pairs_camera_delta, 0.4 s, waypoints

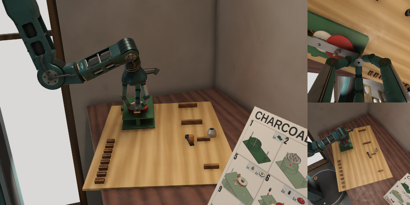R -65 10 1227, 7 92 38, -11 39 -92, 20, tips 0 -17 152, 16 9 152, -16 9 152. Base. Camera 562, -5 -93 -37

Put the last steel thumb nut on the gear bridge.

position x=+0 y=+4 z=+2 grip=-15 thumb thumb_x=+0 thumb_y=+10 thumb_z=-4 index index_x=-12 index_y=-7 index_z=-6 middle middle_x=+12 middle_y=-7 middle_z=-6
